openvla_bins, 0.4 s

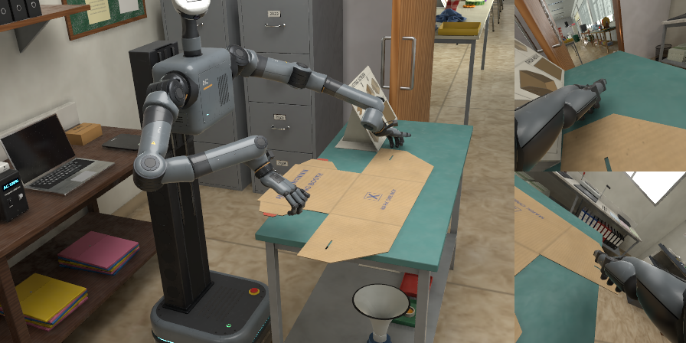R 99 125 1779, 13 92 38, 78 14 -61, 0, tips 67 95 80, 27 81 104, 6 85 111, -16 79 106. L 598 -90 2345, 41 87 27, -44 45 -78, 0, tips 66 -95 79, 27 -81 104, 6 -85 111, -16 -79 105. Base. Camera 937, -7 -91 -41

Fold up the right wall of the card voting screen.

128 128 128 128 128 128 0 128 128 128 128 128 128 128 128 128 128 128 128 124 130 123 128 129 128 0 128 128 128 128 128 128 128 128 128 128 128 128 128 128 128
